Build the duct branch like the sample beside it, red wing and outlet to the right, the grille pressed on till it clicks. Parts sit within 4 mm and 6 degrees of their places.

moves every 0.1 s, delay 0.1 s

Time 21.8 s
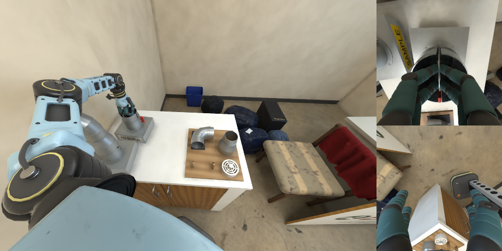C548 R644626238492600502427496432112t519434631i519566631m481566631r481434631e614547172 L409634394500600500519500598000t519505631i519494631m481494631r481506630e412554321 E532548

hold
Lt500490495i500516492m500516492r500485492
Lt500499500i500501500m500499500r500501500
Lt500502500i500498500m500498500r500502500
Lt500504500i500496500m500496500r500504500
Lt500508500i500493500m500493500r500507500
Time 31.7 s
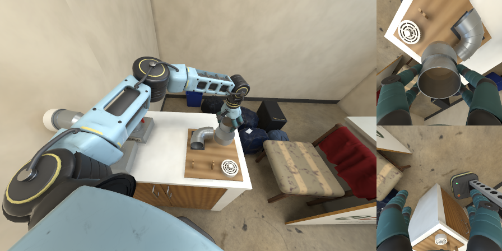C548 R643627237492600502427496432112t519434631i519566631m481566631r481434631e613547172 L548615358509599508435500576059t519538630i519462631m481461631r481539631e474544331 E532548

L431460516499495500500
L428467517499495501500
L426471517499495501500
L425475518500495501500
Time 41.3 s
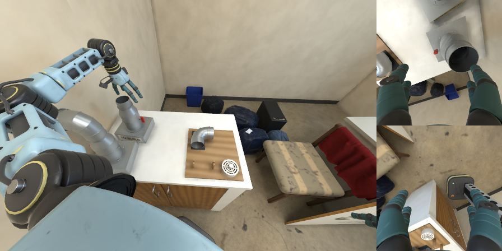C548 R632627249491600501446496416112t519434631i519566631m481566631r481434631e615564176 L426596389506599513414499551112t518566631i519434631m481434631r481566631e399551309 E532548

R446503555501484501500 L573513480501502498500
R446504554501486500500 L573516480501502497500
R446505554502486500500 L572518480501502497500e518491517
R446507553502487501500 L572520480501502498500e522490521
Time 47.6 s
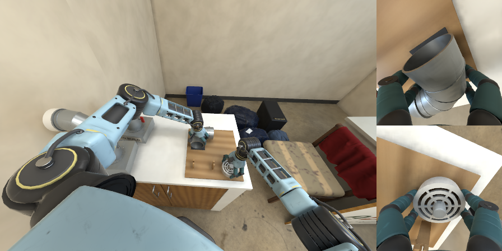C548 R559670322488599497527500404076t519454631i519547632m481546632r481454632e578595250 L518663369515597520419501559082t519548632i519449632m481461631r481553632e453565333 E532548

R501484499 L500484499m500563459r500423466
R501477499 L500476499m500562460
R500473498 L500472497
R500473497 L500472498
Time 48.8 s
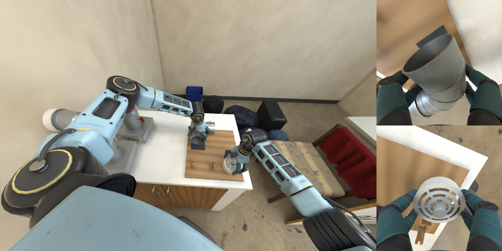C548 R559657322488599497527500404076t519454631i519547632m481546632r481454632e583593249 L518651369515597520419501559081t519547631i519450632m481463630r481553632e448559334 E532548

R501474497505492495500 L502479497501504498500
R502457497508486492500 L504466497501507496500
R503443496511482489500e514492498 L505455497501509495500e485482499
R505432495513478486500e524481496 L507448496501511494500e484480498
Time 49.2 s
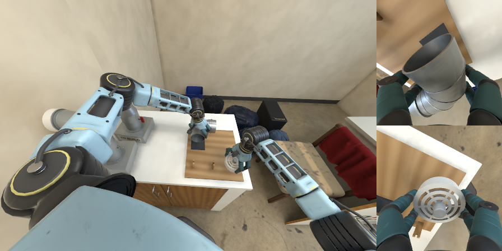C548 R560645321497600504540505409076t519454631i519547632m481546632r481454632e588591247 L519641369520596520424503565081t519547631i519450632m481463630r481553632e443555333 E532548

R507427494514476485500 L509443495501512494500e484480497
R510426494514473484500 L513441495501514493500e487482497
R513426494515472484500 L517440494501515492500
R515428494515472483500 L521441493501517491500
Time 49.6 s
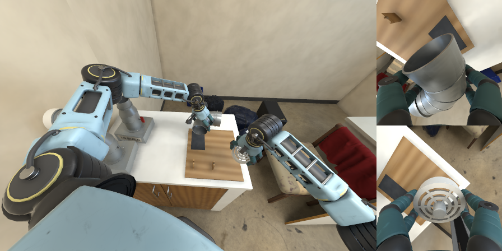C548 R562623321510597520564510424076t519454631i519547632m481546632r481454632e596585245 L523624368529594517434507574081t519547631i519450632m481463630r481553632e439549333 E532548

R517429494516471482500 L525443492501518490500
R518433494516471482500 L531447490501520489500
R519437495516471482500 L537451489501521488500
R519444497516471482500 L542458487501523487500
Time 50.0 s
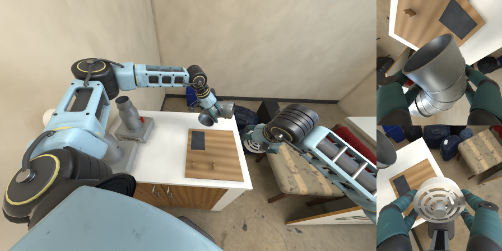C548 R568598320518588544588506452076t519454631i519547632m481546632r481454632e605574241 L532604365543590510453513587081t519547631i519450632m481463630r481553632e437545332 E532548

R519450498517471482500 L546464486502525486500
R518457501517471482500 L548472486502526486500
R517462502517471482500 L547478487502527485500
R515470505517471482500 L543485488502527485500
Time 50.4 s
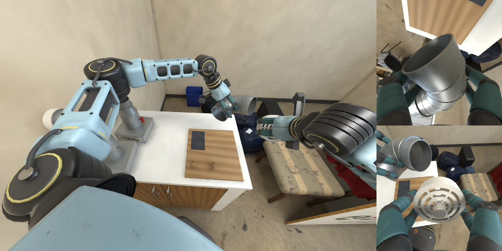C548 R574581320516573566599491485076t519454631i519547632m481546632r481454632e613567232 L548592361558582496484517597081t519547631i519450632m481463630r481553632e444546334 E532548

R512477508517471482500 L537490490502526485500
R508485511516472483500 L529494492502524486500
R506491513515474484500i501429463m501429463r501571464 L522497494502522487500
R503496512513478487500 L515498495502518489500
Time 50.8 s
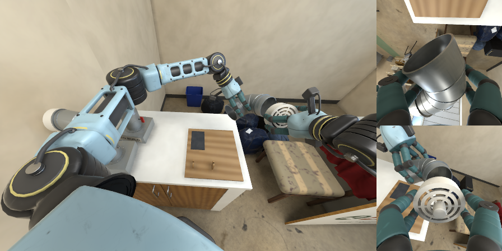C548 R578573325502554584593468518076t519454631i519547632m481546632r481454632e618565218 L562589357567570475521514597081t519547631i519450632m481463630r481553632e457553334 E532548

R501499509510484491500 L509499497502514491500t499448484i501573468m501563461r501423467
R500501505506491495500 L504499498501508495500
R499500501503496498500 L501500498
L499499498500501499500
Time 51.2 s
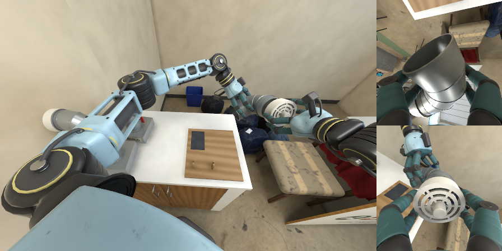C548 R579572328494547588586458528076t519454631i519547632m481546632r481454632e618566215 L565589357568565467534511593081t519547631i519450632m481463630r481553632e461555334 E532548

hold
hold
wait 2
R498500500
hold
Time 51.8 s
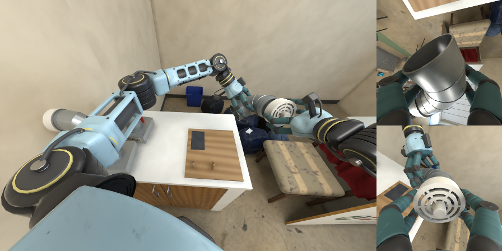C548 R579572328494546588586458528076t519454631i519547632m481546632r481454632e619566214 L565589357568565467534511593081t519547631i519450632m481463630r481553632e462556334 E532548

L498499499
hold
hold
Ri501429463m501429463r501571464
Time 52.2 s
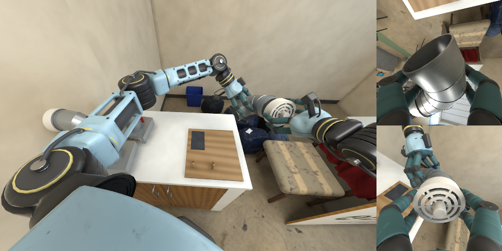C548 R578573328494546588586458528076t519454631i519547632m481546632r481454632e619566215 L565589357568565467534511593081t519547631i519450632m481463630r481553632e462556334 E532548

Ri501429463m501429463r501571464
R499501502i501429463m501429463r501571464
R499503509i501429463m501429463r501571464
R498506514499500500500i501429463m501430463r501571464
R497506516i501429463m501430463r501571464
R497506516i501429463m501430463r501571464
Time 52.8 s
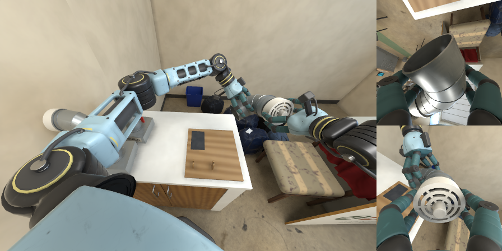C548 R578574331494547588586458528076t519454631i519547632m481546632r481454632e618567217 L565589357568565467534511593081t519547631i519450632m481463630r481553632e461556334 E532548

R497506516i501429463m501430463r501571464
R497506515i501429463m501430463r501571464
R496506515i501429463m501430463r501571464
R496506515i501429463m501430463r501571464
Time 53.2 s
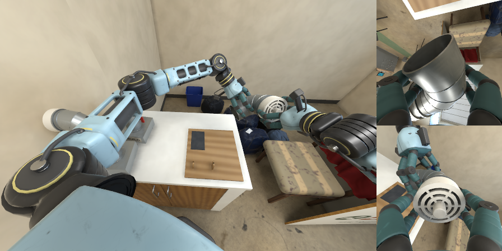C548 R578576337494547588586458529076t519454631i519547632m481546632r481454632e616568222 L565589357568565467534511593081t519547631i519450632m481463630r481553632e461556334 E532548

R497506515i501429463m501430463r501571464
R497507515i501429463m501430463r501571464
R497507517i501429463m501430463r501570464 Li501571468m501562462r501423467
R496508518 Li500572467m500560460
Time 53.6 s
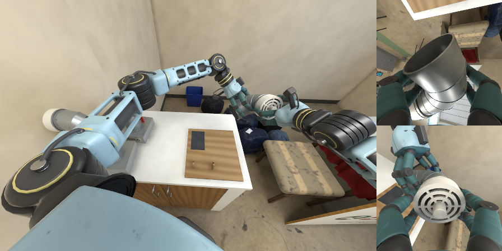C548 R577578341494547588586458529076t519454631i519547632m481546632r481454632e615569226 L564589358569565468533511594080t519549631i519453632m481465631r481555631e461556334 E532548

R496509519
R495509517
Lt499441486m500554462r500417471
R496505507
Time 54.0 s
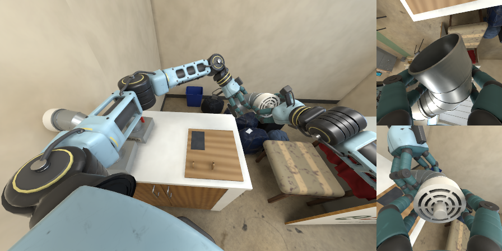C548 R577579345492547588586459530076t519455630i519548632m481547632r481455632e613570229 L563590359569566468532512594080t520557628i519461633m481473629r481562628e461556334 E532548

R498502498
R499499492
R500497487
R499497488
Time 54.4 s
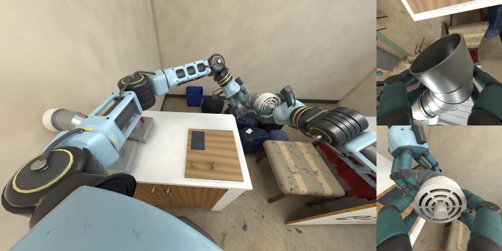C548 R577579344492547588586459530076t519456630i519548632m481547632r481456632e614569228 L563590358568565467533512594079t520558628i519463633m481474629r481563628e461556334 E532548

hold
hold
hold
R497500498
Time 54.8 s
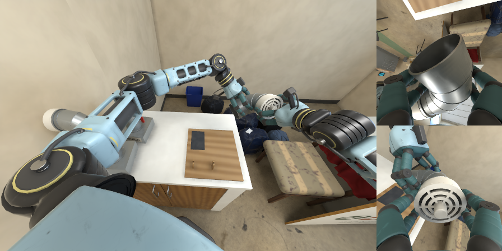C548 R577578342494547588586458528076t519456630i519548632m481547632r481455632e615569226 L564589357568565466535511593079t519557628i519462633m481473629r481562628e461556334 E532548

R498499497
R498499496
R498499495
hold
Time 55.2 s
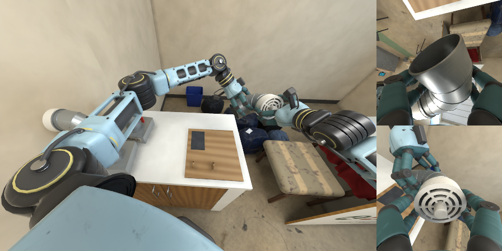C548 R577578341494547588586458528076t519456630i519548632m481547632r481455632e615569226 L564589356568565466535511593079t519557628i519461633m481473629r481562628e462556334 E532548

hold
hold
L500499499t499453496i500552480m500544476r500431489
Lt500484502i500520498m500517496r500475504
Lt500502500i500500501m500499500r500502500
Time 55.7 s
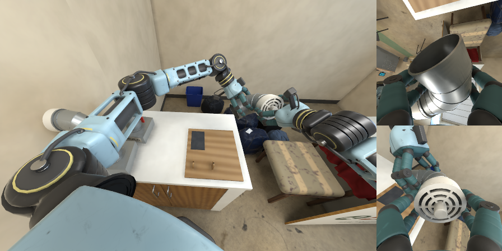C548 R577578341494547588586458528076t519456630i519548632m481547632r481455632e615569226 L564589356568565466535511593080t519556628i519460633m481471630r481561629e461556334 E532548

Lt500505499i500499500m500499500r500505499
Lt500506499i500498500m500498500r500506499
Lt500513500i500482498m500472500r500508500
Lt499511502i500474497m500459498r500504502
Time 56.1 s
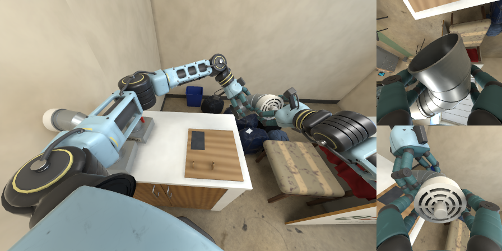C548 R577578341494547588586458528076t519456630i519548632m481547632r481455632e615569226 L565589356568565467535511593088t519560628i519456633m481467630r481564628e461556334 E532548

Lt499504502i500481498m500462496r500500502
Lt499497502m500484498
Lt500496502i500499500m500500501
L499499499m500505502r500498501
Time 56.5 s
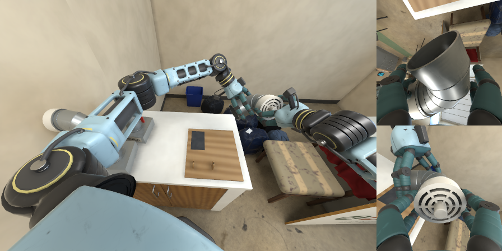C548 R577578341494547588586458529076t519456630i519548632m481547632r481455632e615569226 L565589356569565467534511593112t519568630i519434631m481429629r481568630e461556334 E532548

L500500501
L501500503
L501500505
L501500505
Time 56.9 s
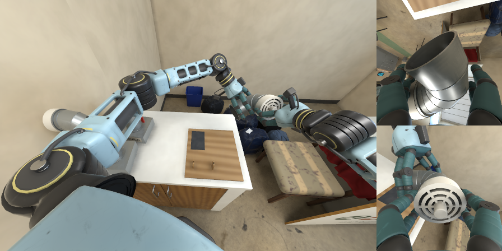C548 R577578341494547588586458529076t519456630i519548632m481547632r481455632e615569226 L565589357569565467534511593112t519566631i519434631m481433631r481566631e462556334 E532548

hold
hold
hold
hold
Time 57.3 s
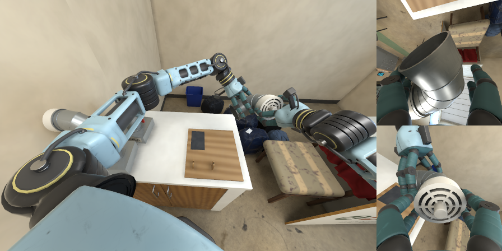C548 R577578341494547588586458529076t519456630i519548632m481547632r481455632e615569226 L565589359569565467534511593112t519566631i519434631m481434631r481566631e464556333 E532548

L491491503
L482482507
L472471512
L467464513
L469451512
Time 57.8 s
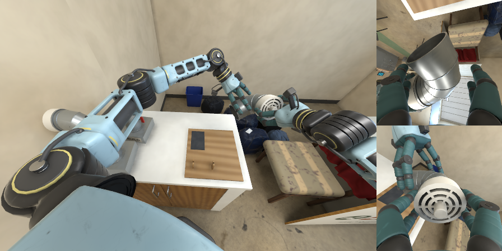C548 R577578341494547588586458529076t519456630i519548632m481547632r481455632e615569226 L559583362569565467534511593112t519566631i519434631m481434631r481566631e459553334 E532548

R499497498501500499500 L475440509
R502489497502500495500 L483432506
R506479496504500490500 L488433504
R515466492507500482500 L492443502
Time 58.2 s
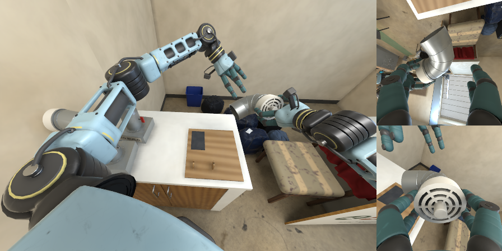C548 R577577340495547588586457528076t519456630i519548632m481547632r481455632e615569226 L552566366569565467534511593112t519566631i519434631m481434631r481566631e457546334 E532548

R524459489509500476500 L494457501
R529459486510500473500 L496474499
R529465487509500473500
R522476490508500477500
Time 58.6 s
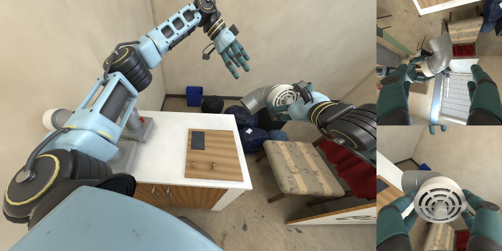C548 R584565338505539592572434524076t519456630i519548632m481547632r481455632e617563222 L549549367569565467534511593112t519566631i519434631m481434631r481566631e461538332 E532548

R514486494506500482500
R506494497504500489500
hold
R499499498
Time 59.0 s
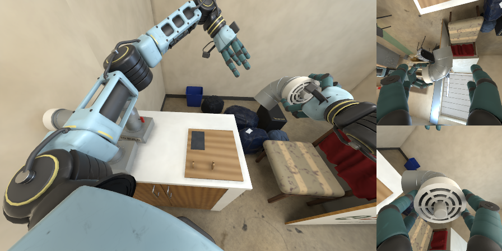C548 R591558336514529595553417518076t519455630i519548632m481547632r481455632e619561218 L549548367569565467534511593112t519566631i519434631m481434631r481566631e461538332 E532548

hold
hold
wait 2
L499500497
hold
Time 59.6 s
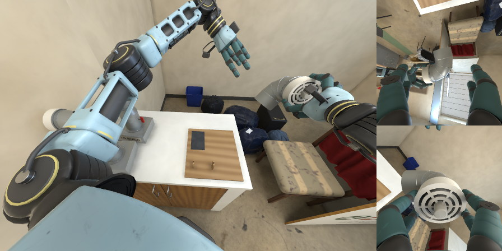C548 R591558335514529595553417518076t519455630i519548632m481547632r481455632e619561218 L549548367569565467534511593112t519566631i519434631m481434631r481566631e461538332 E532548

hold
hold
L499499498 E498499
E483492
E454480
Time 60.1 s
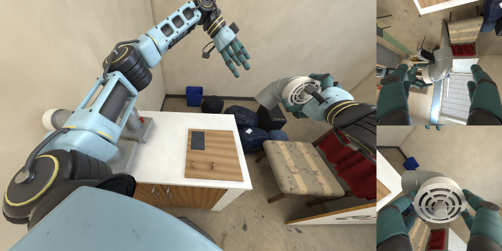C548 R591558336513529595553417518076t519455630i519548632m481547632r481455632e619561218 L549549367569565467534511593112t519566631i519434631m481434631r481566631e461538332 E532548

E419466
E388453
E371446
E370446
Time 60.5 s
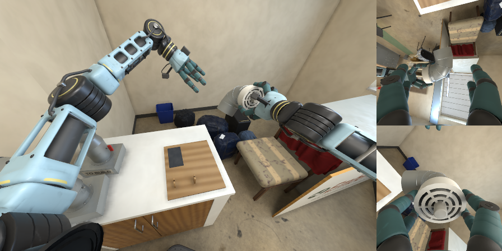C540 R552561358482529594544417534076t519455630i519548632m481547632r481455632e617564256 L502551374576565492502511599112t519566631i519434631m481434631r481566631e430541312 E513540

E387453
E418466
hold
hold
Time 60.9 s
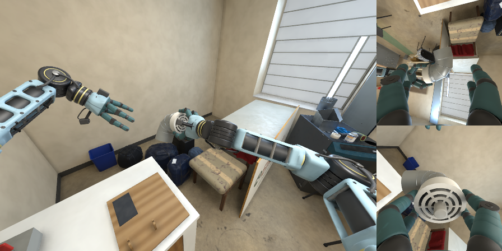C529 R490565366442529576525417550076t519455630i519548632m481547632r481455632e593568303 L438555358572565526458511590112t519566631i519434631m481434631r481566631e401545271 E487529

hold
hold
hold
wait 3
B500499502
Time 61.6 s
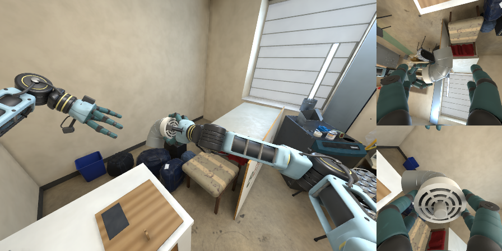C528 R484565365439529574522417551076t519455630i519548632m481547632r481455632e590569307 L433556355570565529454511588112t519566631i519434631m481434631r481566631e399545267 E484528

B500498505
B499498508
B499497510
B499496512
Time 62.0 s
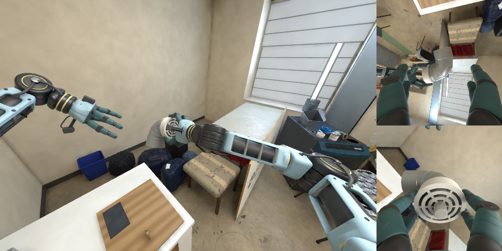C528 R484566365439529574522417551076t519455630i519548632m481547632r481455632e590568306 L433556355570565529454511588112t519566631i519434631m481434631r481566631e399545267 E484528

B499496515
B499496516
B499495517
B499494517
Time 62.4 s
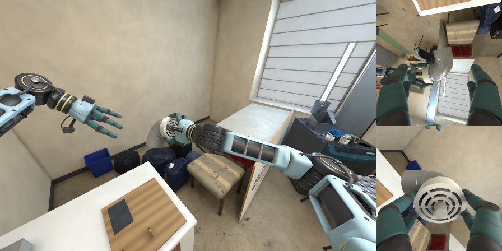C528 R484565365439529574522417551076t519455630i519548632m481547632r481455632e590569306 L433556355570565529454511588112t519566631i519434631m481434631r481566631e399545267 E484528

B499495517
B499495517
B499495516
B499495515
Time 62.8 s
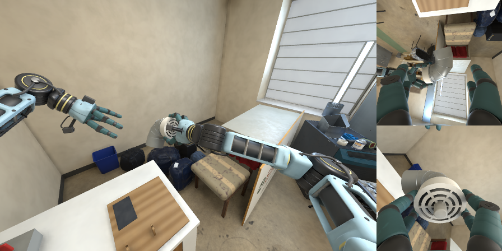C528 R484565365439529574522417551076t519455630i519548632m481547632r481455632e590568306 L433556355570565529454511588112t519566631i519434631m481434631r481566631e399545267 E484528

B499496513
B499497511
B500498509
B500498506
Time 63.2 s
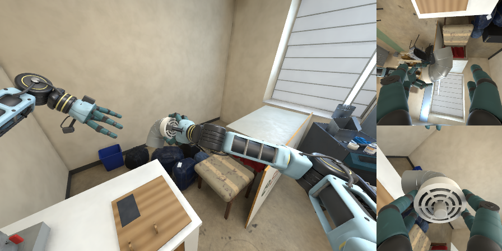C528 R484565365439529574522417551076t519455630i519548632m481547632r481455632e590569307 L433556355570565529454511588112t519566631i519434631m481434631r481566631e399545267 E484528

B500499504
hold
B500499502
B499498505
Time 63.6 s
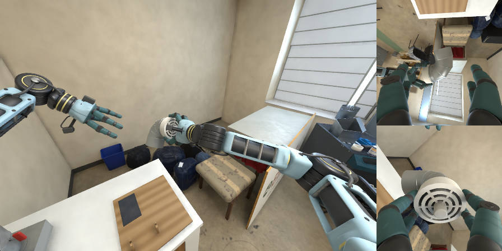C528 R484566365439529574522417551076t519455630i519548632m481547632r481455632e590568307 L433556355570565529454511588112t519566631i519434631m481434631r481566631e399545266 E484528

B499498508
B499497510
B500496512
B499496514
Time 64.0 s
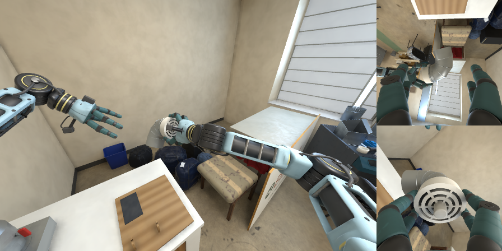C528 R484565365439529574522417551076t519455630i519548632m481547632r481455632e590569307 L433556355570565529454511588112t519566631i519434631m481434631r481566631e399545267 E484528

B499496516
B499495517
B499494518
B499494517
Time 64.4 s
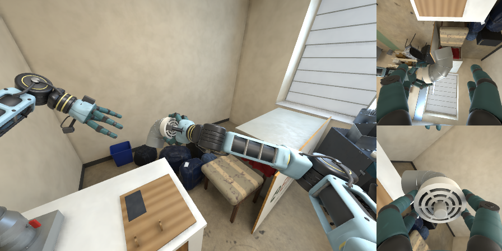C528 R484565365439529574522417551076t519455630i519548632m481547632r481455632e590569306 L433556355570565529454511588112t519566631i519434631m481434631r481566631e399545267 E484528

B499495517
B499495516
B499496515
B499496514
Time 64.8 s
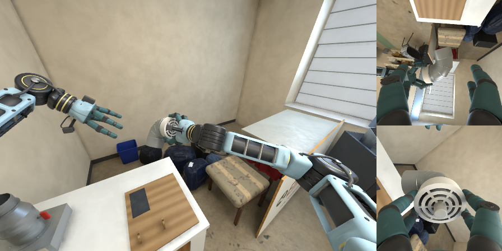C528 R484565365439529574522417551076t519455630i519548632m481547632r481455632e590569307 L433556355570565529454511588112t519566631i519434631m481434631r481566631e399545267 E484528

B499497512
B499497510
B500498507
B500498505
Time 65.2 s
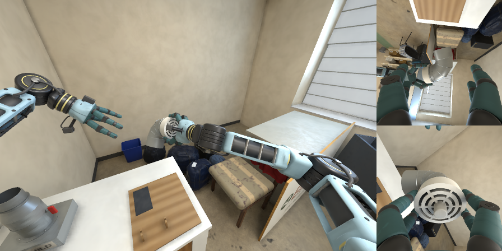C528 R484565365439529574522417551076t519455630i519548632m481547632r481455632e590569307 L433556355570565529454511588112t519566631i519434631m481434631r481566631e399545267 E484528

hold
B499499502
B500499503
B500498506
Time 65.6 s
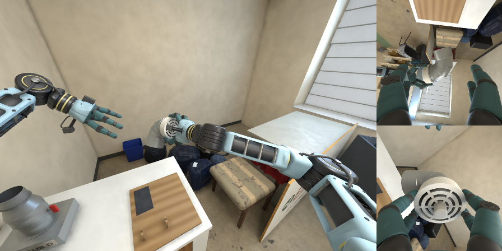C528 R484566365439529574522417551076t519455630i519548632m481547632r481455632e590568306 L433556355570565529454511588112t519566631i519434631m481434631r481566631e399545267 E484528

B500498509
B499497512
B499496513
B499495515
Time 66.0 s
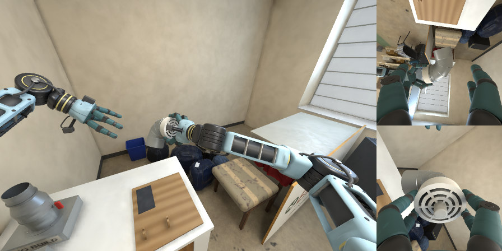C528 R484566365439529574522417551076t519455630i519548632m481547632r481455632e590568307 L433556355570565529454511588112t519566631i519434631m481434631r481566631e399545266 E484528

B499495516
B499495517
B499495517
B499495518
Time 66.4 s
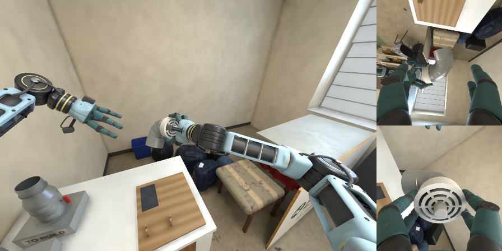C528 R484565365439529574522417551076t519455630i519548632m481547632r481455632e590569307 L433556355570565529454511588112t519566631i519434631m481434631r481566631e399545267 E484528

B498495517
B499495516
B499496514
B499496513
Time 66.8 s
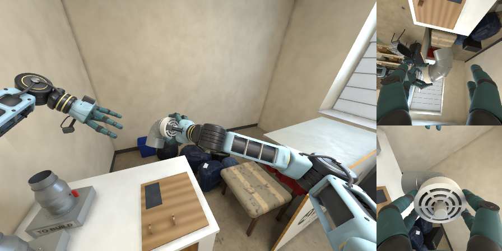C528 R484565365439529574522417551076t519455630i519548632m481547632r481455632e590569306 L433556355570565529454511588112t519566631i519434631m481434631r481566631e399545267 E484528

B499497511
B500497509
B500498506
hold
